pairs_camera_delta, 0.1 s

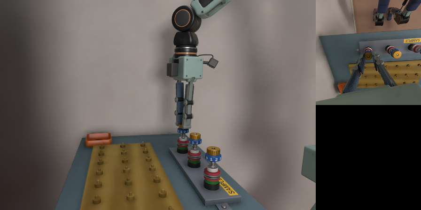R 75 44 696, -2 99 17, 38 16 -91, 26. Base. Camera 1125, 1 -99 -17

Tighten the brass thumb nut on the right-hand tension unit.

position x=+1 y=+0 z=+0 rotation rx=-0.2 ry=+26.5 rz=+4.9 grip=-9 | base forward=+0 left=+0 turn_left=+0.0
